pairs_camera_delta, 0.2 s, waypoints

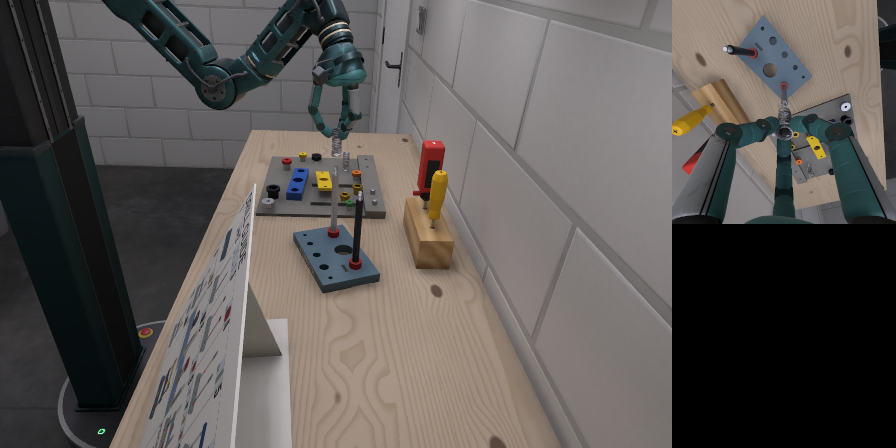R 3 -184 878, -4 86 50, -61 -42 67, 16, tips 0 -15 152, 14 8 152, -14 8 152. Base. Camera 547, 4 -86 -51

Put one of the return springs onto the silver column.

position x=-1 y=+28 z=+16 rotation rx=+0.0 ry=+0.0 rz=-0.3 grip=-14 thumb thumb_x=+0 thumb_y=+8 thumb_z=-4 index index_x=-10 index_y=-6 index_z=-5 middle middle_x=+10 middle_y=-6 middle_z=-5 | base forward=+0 left=+0 turn_left=+0.0
